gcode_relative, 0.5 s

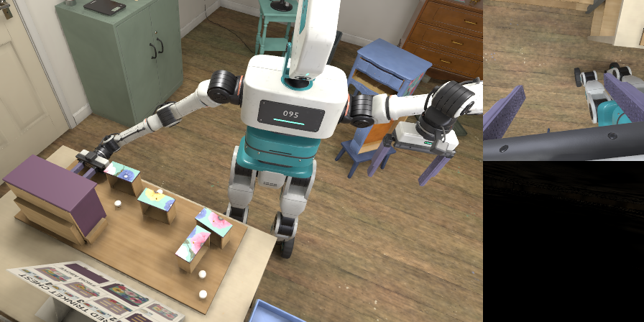R 328 -773 69, 97 -25 1, 25 97 -1, 42. L 340 300 467, 0 0 -100, 0 -100 0, 128. Base. Camera 944 -82 1106, -65 -4 -75, -16 98 8

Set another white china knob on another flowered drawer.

T1 G91 G1 X-27.7 Y8.9 Z11.5 A-4.0 B3.3 C3.4 S42.2
